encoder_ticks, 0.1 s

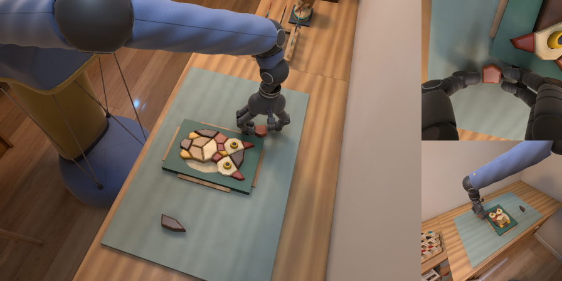R joints 113 6 -128 86 -57 25 -38, 830 55 27, -1 0 -100, -88 -47 1, 39, tips 0 -32 159, 15 30 160, -15 30 160. Torso joints 610. Base. Camera 980 -578 893, -26 49 -83, 88 47 0
3338,2116,597,3032,1405,2336,1616,39,0,-32,159,15,30,160,-15,30,160,610,0,0,2048

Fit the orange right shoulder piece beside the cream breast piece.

3338,2116,597,3032,1405,2336,1616,28,0,-25,159,15,25,160,-15,25,160,610,0,0,2048
